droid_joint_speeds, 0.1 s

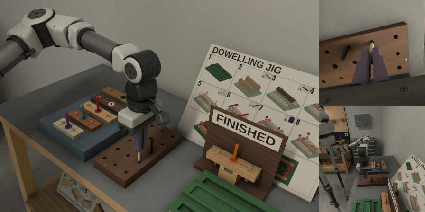R joints -12 107 85 112 72 89 -5, 545 -324 59, 0 1 -100, -99 12 0, 6. Torso joints 580. Base. Camera 44 -669 571, 73 43 -54, 53 -84 5

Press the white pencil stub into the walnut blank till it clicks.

[-0.33, 0.01, -0.11, 0.04, -0.05, 0.08, 0.26, 1.00, 0.000, 0.000, 0.000, 0.00]
